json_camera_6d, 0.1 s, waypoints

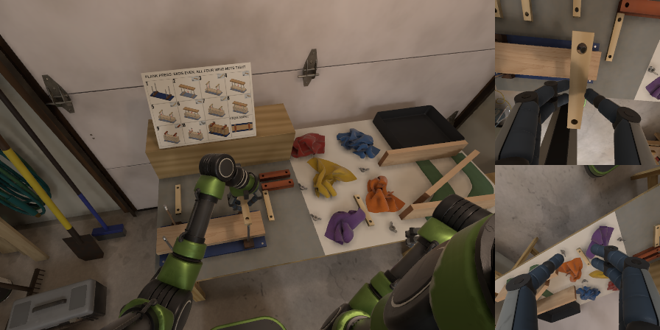R 499 223 694, -4 44 90, -97 -25 8, 40, tips 0 -29 146, 12 28 146, -12 28 147. L -10 132 826, 0 61 79, 98 -14 11, 19, tips 0 18 145, 12 -18 146, -12 -18 146. Base. Camera 977, 0 -61 -79
{"right": {"position": [0.499, 0.223, 0.694], "rotation": [-0.255, 0.865, -0.433, -0.966, -0.246, 0.077], "gripper": 0.040, "thumb": [0.000, -0.029, 0.146], "index": [0.012, 0.028, 0.146], "middle": [-0.012, 0.028, 0.147]}, "left": {"position": [-0.010, 0.132, 0.826], "rotation": [-0.175, -0.780, 0.601, 0.985, -0.139, 0.106], "gripper": 0.019, "thumb": [0.000, 0.018, 0.145], "index": [0.012, -0.018, 0.146], "middle": [-0.012, -0.018, 0.146]}, "base": [0.000, 0.000, 0.000]}

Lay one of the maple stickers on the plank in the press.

{"right": {"position": [0.499, 0.223, 0.694], "rotation": [-0.256, 0.865, -0.431, -0.966, -0.247, 0.079], "gripper": 0.040, "thumb": [0.000, -0.029, 0.146], "index": [0.012, 0.027, 0.146], "middle": [-0.012, 0.028, 0.147]}, "left": {"position": [-0.005, 0.137, 0.830], "rotation": [-0.183, -0.776, 0.603, 0.983, -0.148, 0.108], "gripper": 0.004, "thumb": [0.000, 0.007, 0.141], "index": [0.012, -0.009, 0.144], "middle": [-0.012, -0.007, 0.143]}, "base": [0.000, 0.000, 0.000]}
